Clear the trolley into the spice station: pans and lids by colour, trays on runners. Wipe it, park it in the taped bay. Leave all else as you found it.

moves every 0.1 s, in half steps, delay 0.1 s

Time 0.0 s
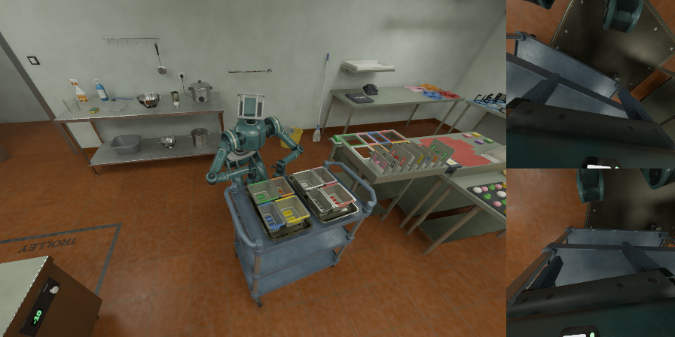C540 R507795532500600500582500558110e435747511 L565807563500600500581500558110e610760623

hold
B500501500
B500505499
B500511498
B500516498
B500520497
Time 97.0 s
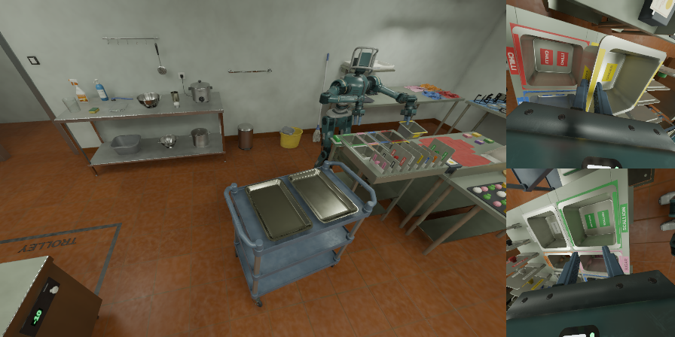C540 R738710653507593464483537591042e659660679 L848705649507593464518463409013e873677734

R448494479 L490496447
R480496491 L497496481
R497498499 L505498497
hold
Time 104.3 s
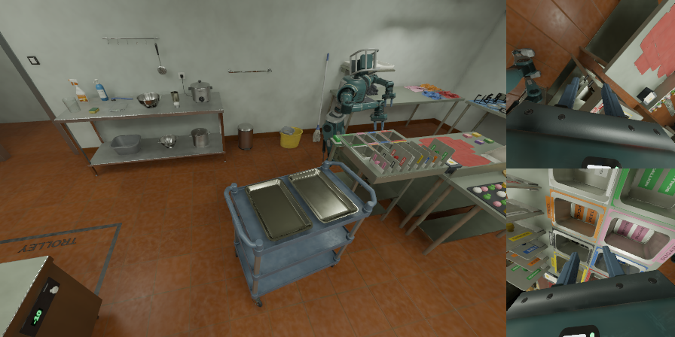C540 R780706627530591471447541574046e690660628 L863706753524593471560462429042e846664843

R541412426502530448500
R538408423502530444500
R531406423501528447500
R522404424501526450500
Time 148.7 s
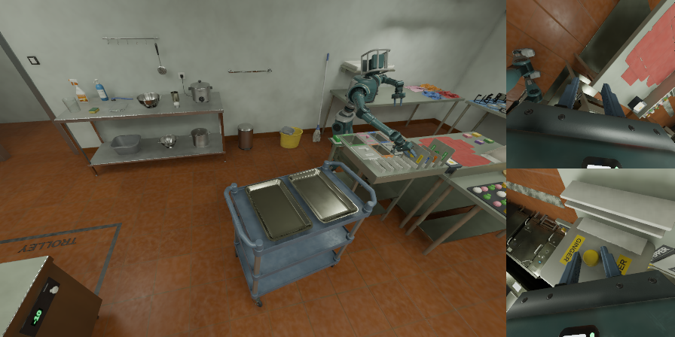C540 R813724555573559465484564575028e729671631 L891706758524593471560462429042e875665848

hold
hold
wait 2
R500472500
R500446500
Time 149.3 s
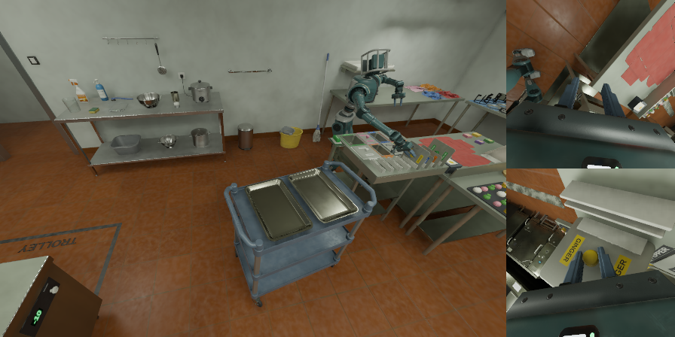C540 R813724555572559465484564575027e729671631 L891706758524593471560463429042e875665848

R499432506499500503500
R496436517498500508500
R494444539495498522500
R495452563492498536500
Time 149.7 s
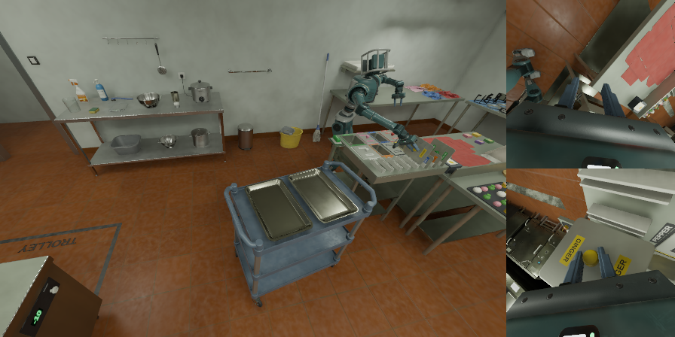C540 R812710557569563464481564574027e725664631 L891706758524593471560463429042e875665848

R495460577490500544500
R503464589489500553500
R512474597489500557500
R525486601489500557500
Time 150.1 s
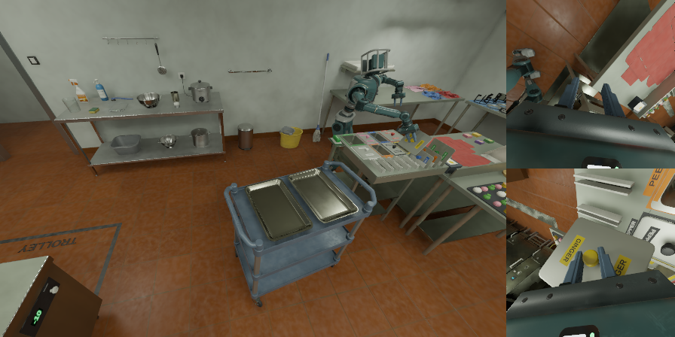C540 R813701575543580459458558570027e722656632 L891706758524593471560463429042e875665848

R535498599488500555500
R543508596489500553500e605460489
R551520593491500549500e622460497
R556526587492500546500
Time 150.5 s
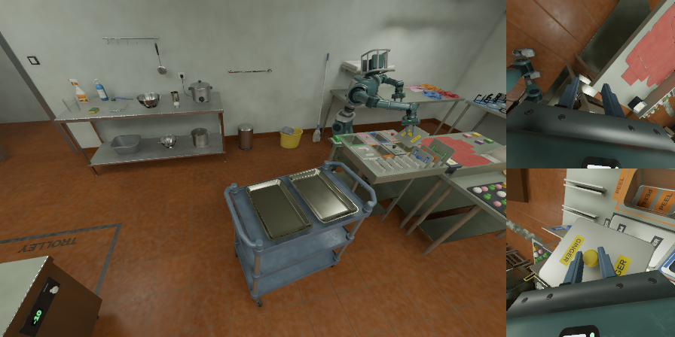C540 R821701596508587451438543566027e739648630 L891706758524593471560463429042e875665848

R558532582494500542500
R560536578493500538500
R563540576492498536500
R567542574494498535500
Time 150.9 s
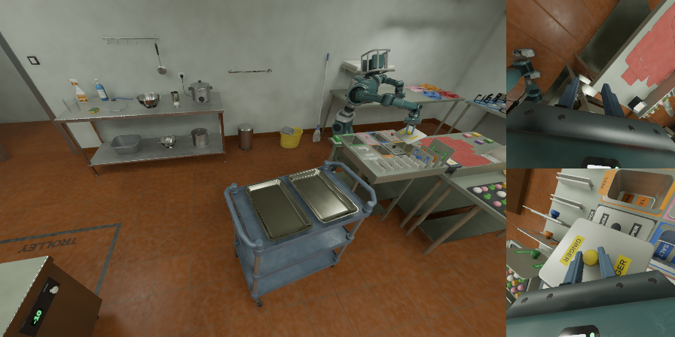C540 R835708614481582446427525564027e769645633 L891706758524593471560463429042e875665848

R567544571493500533500
R568546568493500530500
R568548565494498528500
R562544555494498523500
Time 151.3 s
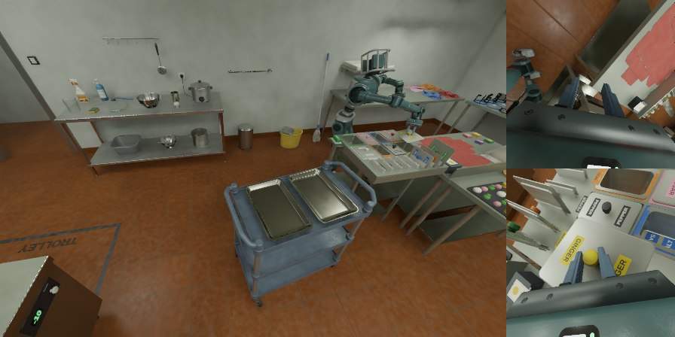C540 R851720631459571442423506563027e804657654 L891706758524593471560463429042e875665848

R553536545496498519500
R535522528498498511500
R515508512498500504500
hold
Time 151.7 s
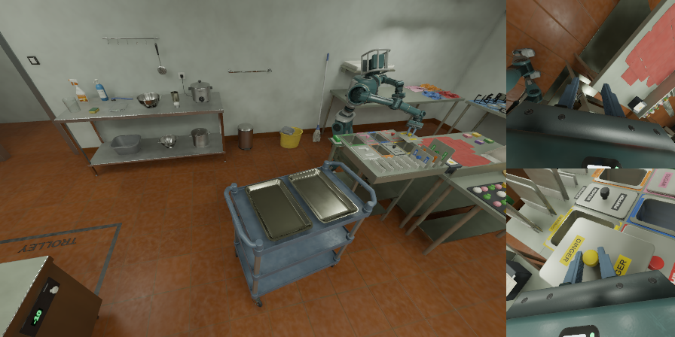C540 R859725638452565441422500562027e814665667 L891706758524593471560463429042e875665848

R499500498500500500500
hold
hold
hold
R479504452
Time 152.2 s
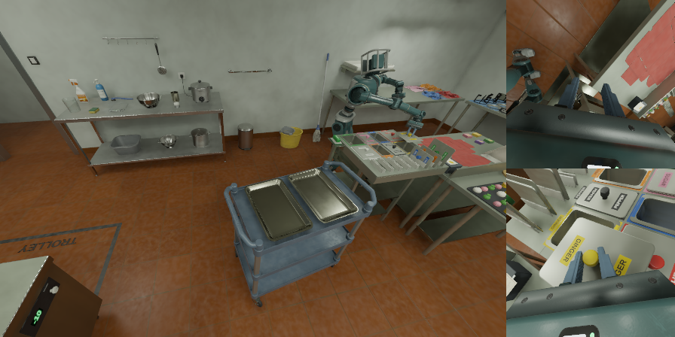C540 R859725638452565441422500563027e814666668 L891706758524593471560462429042e875665848

R457510404
R449516388
R456522402499500498500
R475536442
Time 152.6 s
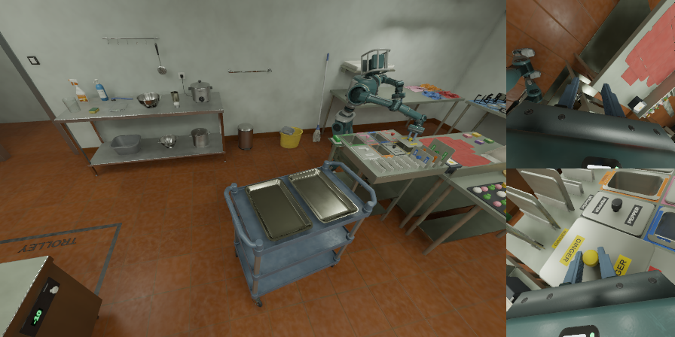C540 R850728619452565441422500563027e808665659 L891706758524593471560462429042e875665848

R491546482
R499536498
R500518500500500500520
R500506500
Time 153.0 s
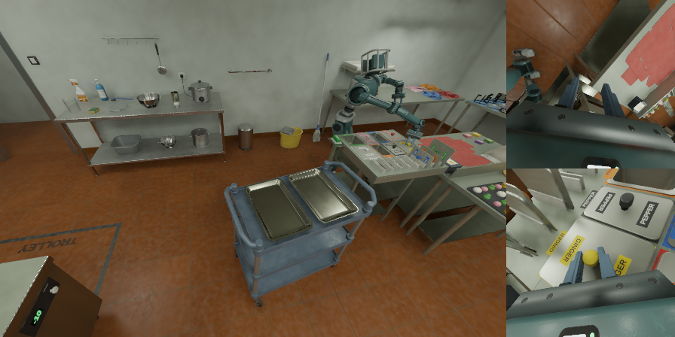C540 R848736614453565440422501563027e806670657 L891706758524593471560463429042e875665848

hold
hold
hold
hold
R511476514
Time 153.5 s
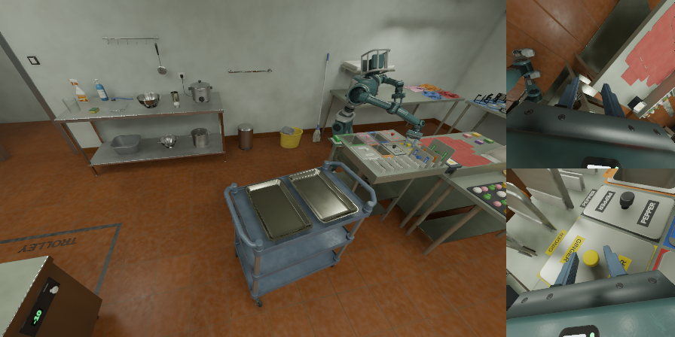C540 R848737614452565440422501563047e806671657 L891706758524593471560462429042e875665848

R516454525499500498500
R495456515501500487500
R466472498505500478500e438438430 Le500502500
R444482484508502469500
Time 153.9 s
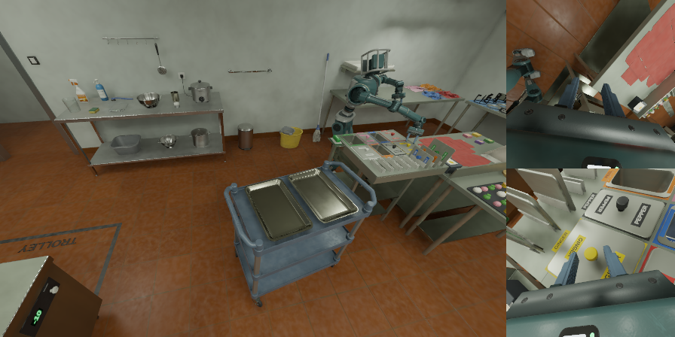C540 R848729617457568440422506562047e800661650 L891706758524593471560462429042e875665848

R431490473510502460500
R421494463511500450500
R422496453514500444500
R428496447514500441500
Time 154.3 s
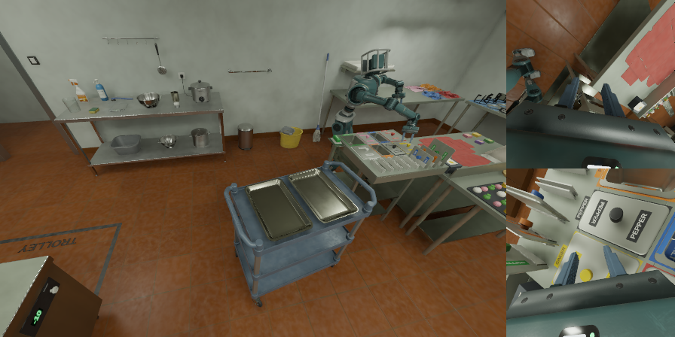C540 R835727612478580445426524563047e778653635 L891706758524593471560463429042e875665848

R439494439514500441500
R454490432514500441500
R465490423514502441500e368518509
R476488418513502442500 Le503494501
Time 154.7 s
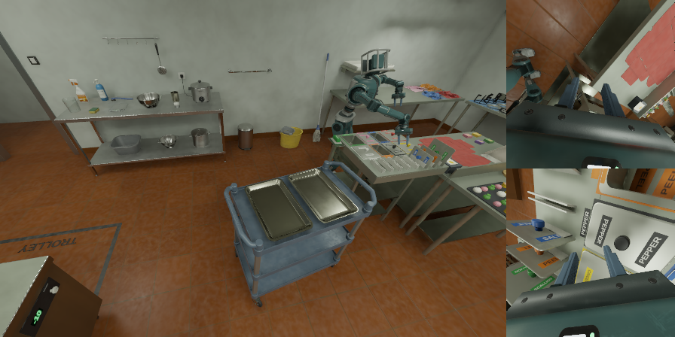C540 R821725598518587453443548567047e740655629 L891706758524593471560462429042e875665848

R489486412513500439500
R500484412513498442500
R507484419509500451500
R512486430507502460500
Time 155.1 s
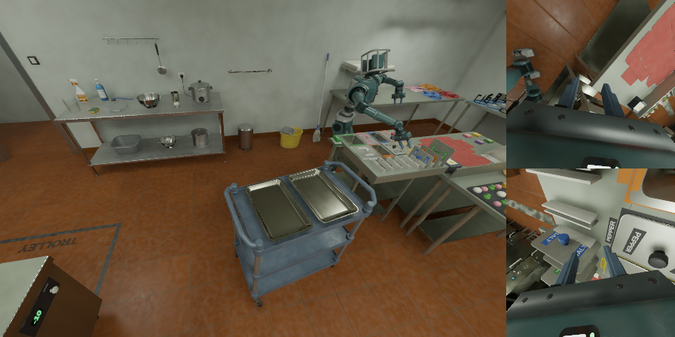C540 R818722577558572462470562573047e723661632 L891706758524593471560462429042e875664848

R512488437506502465500e511536498 Le500498500
R508492457504500476500e506536501
R502498482501500490500e503520501
hold
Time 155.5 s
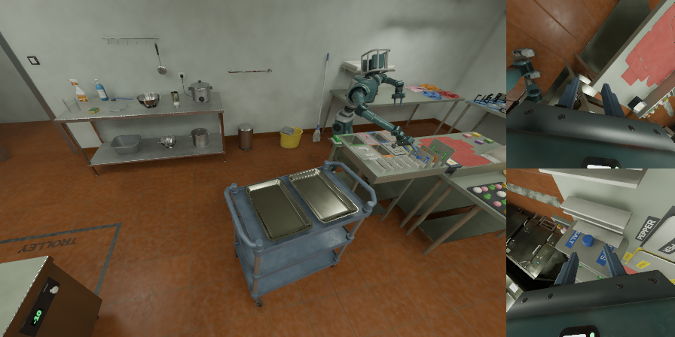C540 R819720566572559464485564575047e725667632 L891706758524593471560462429042e875664848

hold
hold
hold
hold
R524526482499500498497
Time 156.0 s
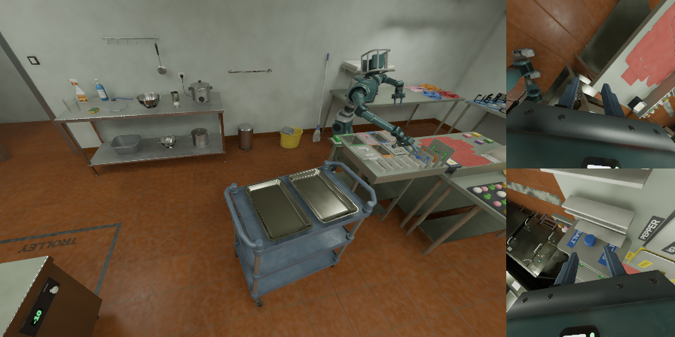C540 R819720566572559464485564575047e724667632 L891706758524593471560462429042e875664848

R549548466
R555554467
R544540476500500500500
R527524487
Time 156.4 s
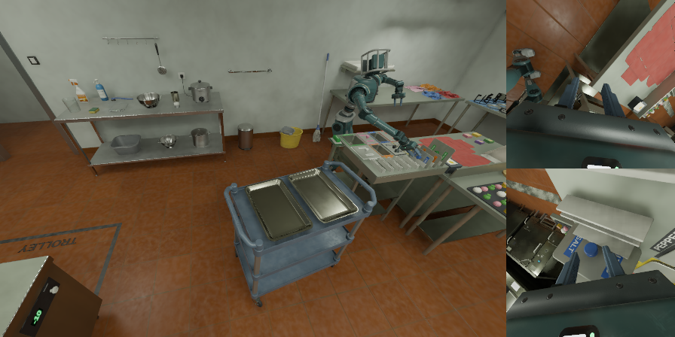C540 R828728560573558464485564575044e736673630 L891706758524593471560463429042e875664848

R515512493
hold
R502502499
R499500498500500500460
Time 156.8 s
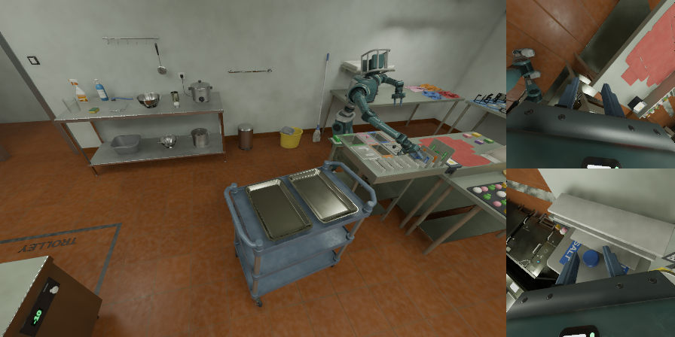C540 R832731558573558464485564575044e742677630 L891706758524593471560462429042e875664848

R500500500500500500460
R500500500500500500460
R500500500500500500467
hold
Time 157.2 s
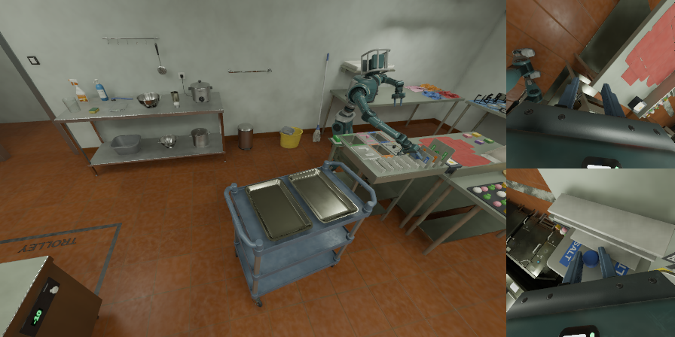C540 R832731558573558464485565575027e743677630 L891706758524593471560462429042e875664848

hold
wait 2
R500472500
R498444501
R495432508494494499500
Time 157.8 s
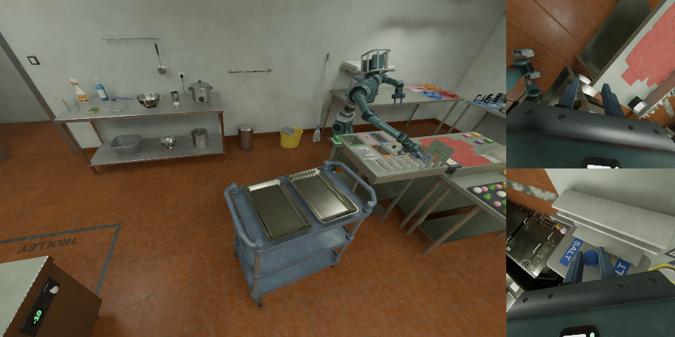C540 R832727558573558464485565575027e742675630 L891706758524593471560463429042e875664848

R495436518483484496500
R488450534472470494500
R484462546461460492500
R481470552455454489500
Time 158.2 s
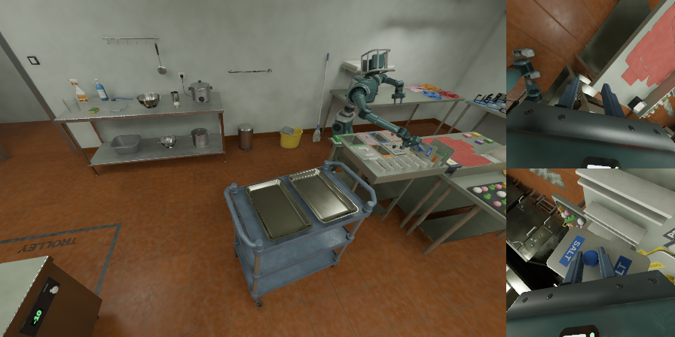C540 R829714565582549470474579556027e730672631 L891706758524593471560463429042e875664848

R480474554455454489500
R478476555453454490500
R480478554453454490500
R479484556453452490500
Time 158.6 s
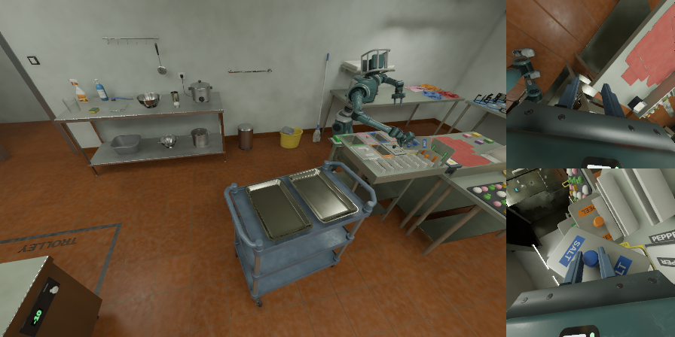C540 R825710576592536484467592520027e721676634 L891706758524593471560462429042e875664848

R479488556453452490500
R477490557453454490500
R477494557453454490500
R476498556453454490500
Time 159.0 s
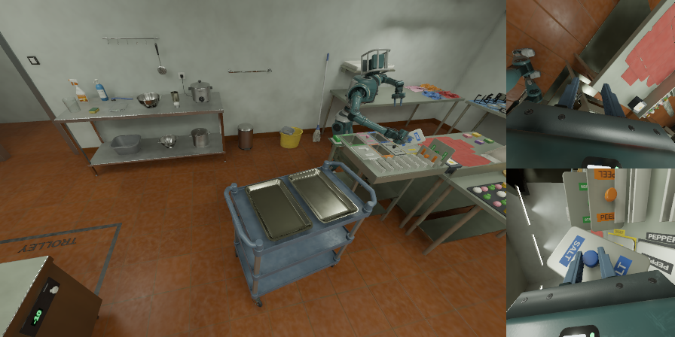C540 R820707590596527510477593470027e715679637 L891706758524593471560462429042e875664848

R475502557454454492500
R475506557456454490500
R475510557455452489500
R475516557453452490500e502498499
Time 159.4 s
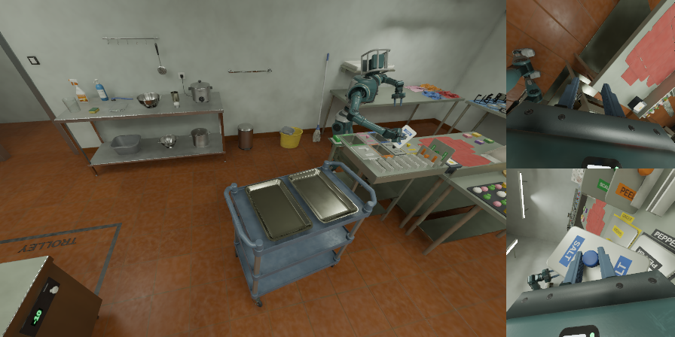C540 R814708603589528535501576435027e714680638 L891706758524593471560462429042e875664848

R474516555454454492500e499492498
R471520554454454492500
R471524554453454490500
R473526553456454490500
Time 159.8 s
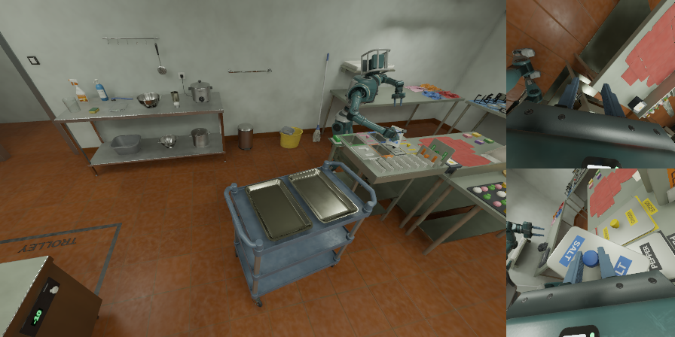C540 R808713615576539553532548418027e713678638 L891706758524593471560463429042e875664848

R473530553456454490500
R471534552456454490500
R470536550454454492500
R471538547456456490500
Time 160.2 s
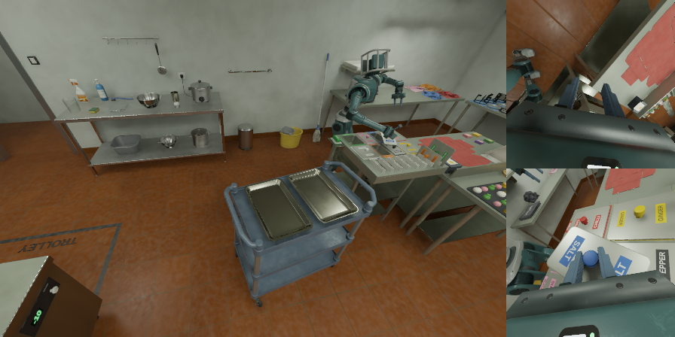C540 R802720627558555561563517424027e711677638 L891706758524593471560463429042e875664848

R472538542461460492500
R484524527476476496500
R495508510490490499500
hold
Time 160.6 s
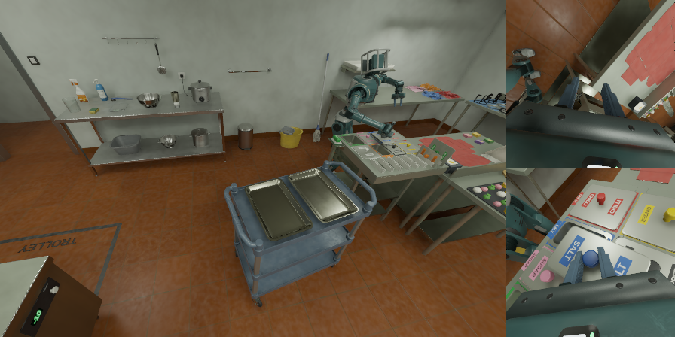C540 R798726633547565560578500437027e709675639 L891706758524593471560462429042e875664848

hold
hold
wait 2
R514506548
R527514597498500501500
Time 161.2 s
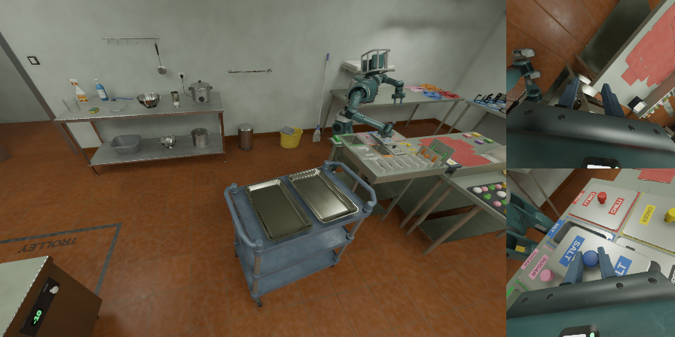C540 R799726637547565560578501437027e709675639 L891706758524593471560463429042e875664848

R529520612
R527524597
R518536557500500500500
R506544520
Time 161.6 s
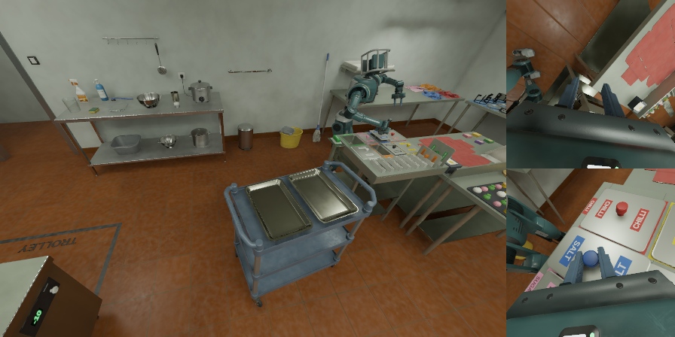C540 R805732657547566559578500438027e709677640 L891706758524593471560462429042e875664848

R502536503
R500520500500502500520
R500508500
hold
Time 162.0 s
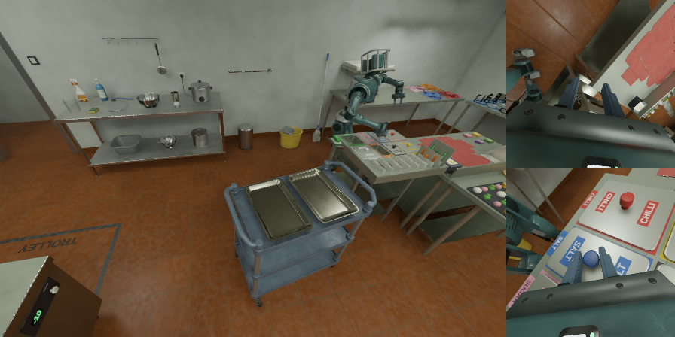C540 R805738657547566559578500437035e710679640 L891706758524593471560462429042e875664848

hold
hold
hold
R489474486
R480450470503502501500
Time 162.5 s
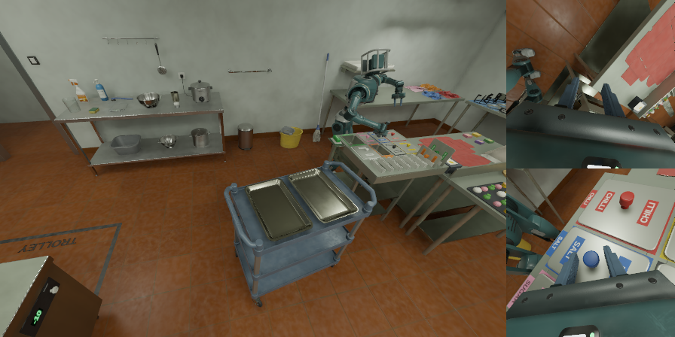C540 R805738657547566559578500437047e710679640 L891706758524593471560462429042e875664848

R489450457514514503500
R505462449528528506500
R520478446539538508500
R529486446544544510500
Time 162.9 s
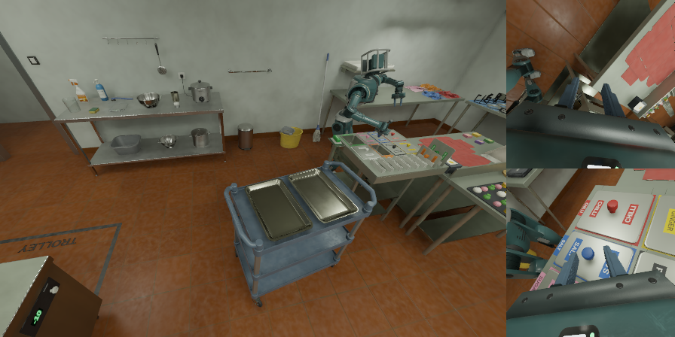C540 R803728648553561560570509429047e707674640 L891706758524593471560462429042e875664848

R531490444544546510500
R531490444543546508500
R530492443543546508500
R530492443544544510500e509506496
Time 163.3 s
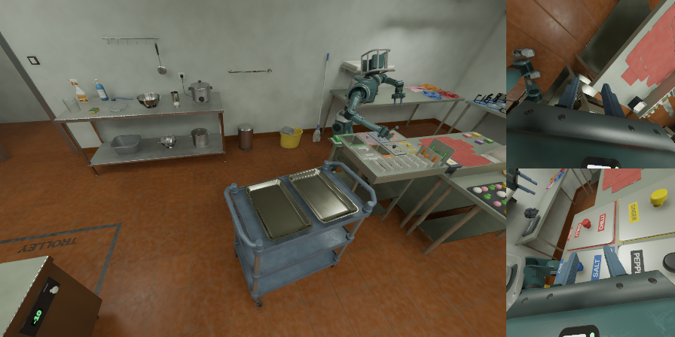C540 R810725636570545556541539418047e709678640 L891706758524593471560462429042e875664848

R529490441544544510500e508506497
R529490441541546509500
R527494442541546509500
R527494442543544508500
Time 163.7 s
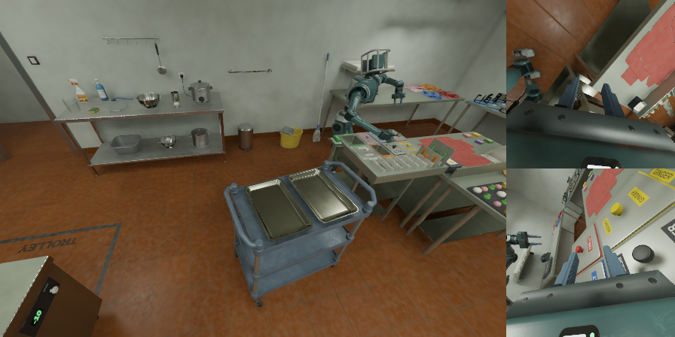C540 R817723621586532539506571430047e711680639 L891706758524593471560462429042e875664848

R528494439543544508500
R528494439543546511500
R526494440544546510500
R524496442543544508500
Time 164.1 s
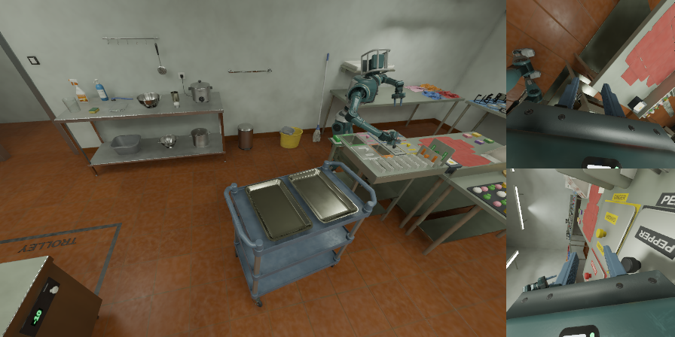C540 R822722609594529520483588455047e713681639 L891706758524593471560462429042e875664848

R523496440543544508500
R522498438544546510500
R523498440543546511500
R523498443543544511500
